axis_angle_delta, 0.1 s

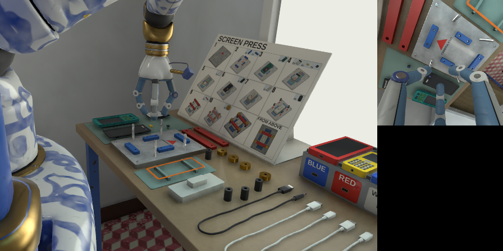R 374 -330 80, -1 2 -100, -24 97 2, 40, tips 0 -28 147, 24 14 147, -24 14 146. Base. Camera -441 -117 359, 88 -33 -35, -33 -94 6

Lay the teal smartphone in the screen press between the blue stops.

position: 4.8 0.9 0.5; rotation: -0.97 -0.24 0.08 6.4; gripper: 4.0; thumb: 0.0 0.0 0.0; index: 0.0 0.0 0.0; middle: 0.0 0.0 0.0
base: 0.0 0.0 0.0
